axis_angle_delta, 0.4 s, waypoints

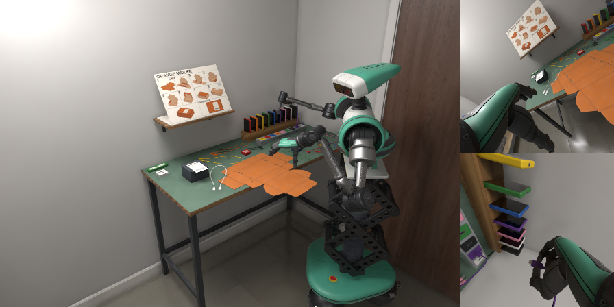R 418 -633 1098, -59 -69 -41, 76 -65 1, 2, tips 18 35 106, 18 59 107, 6 45 64, -10 43 57, -22 42 51. L 370 342 1124, 24 -13 -96, -84 46 -27, 96, tips 15 12 123, 21 -106 124, 4 -106 125, -13 -107 122, -28 -104 102. Base. Camera 276 1670 1763, 23 -88 -42, -97 -23 -4

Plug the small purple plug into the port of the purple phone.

right position: 5.0 -6.0 -1.4; gripper: 0.0; thumb: 0.1 0.5 -0.2; index: 0.1 -0.5 -0.2; middle: 0.0 0.0 -0.1; ring: 0.0 0.0 0.0; little: 0.0 0.0 0.0
left position: 0.0 0.0 0.0
base: 0.0 0.0 0.0
